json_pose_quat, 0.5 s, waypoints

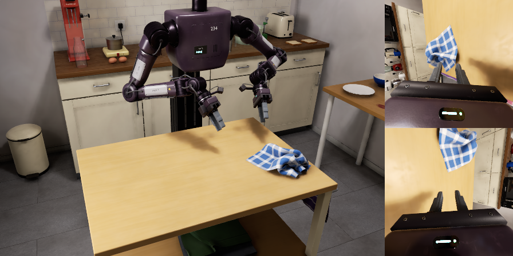R 446 -91 939, 69 20 -69, 71 1 71, 30. L 456 127 939, 70 -27 -66, -64 16 -75, 33. Base. Camera 1533 -733 1597, -80 38 -47, 43 91 0
{"right": {"position": [0.446, -0.091, 0.939], "rotation": [0.204, 0.621, 0.680, 0.334], "gripper": 0.030}, "left": {"position": [0.456, 0.127, 0.939], "rotation": [0.220, -0.546, 0.728, -0.352], "gripper": 0.033}, "base": [0.000, 0.000, 0.000]}

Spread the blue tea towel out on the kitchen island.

{"right": {"position": [0.467, -0.086, 0.936], "rotation": [0.126, 0.629, 0.709, 0.291], "gripper": 0.033}, "left": {"position": [0.482, 0.138, 0.936], "rotation": [0.142, -0.520, 0.781, -0.316]}}
